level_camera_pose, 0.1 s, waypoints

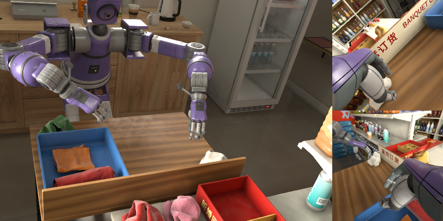R -143 695 1072, 28 81 51, 88 -1 -47, 27, tips 15 26 125, 21 68 125, 4 68 125, -13 68 122. L 234 801 1165, 0 100 -5, -11 5 99, 40, tips 15 -19 124, 21 -74 125, 4 -74 125, -12 -75 121. Base. Camera 927, 8 52 85, 99 -16 0
R464674518528581551588499453027t500500500i500500500m500500500r500500500 L558700541500600495489505599040t500500500i500500500m500500500r500500500 B500500500

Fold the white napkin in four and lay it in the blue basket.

R466674521533578553585499448027i500499500m500499500r500501500 L564703540501600495482505598040 B500499500
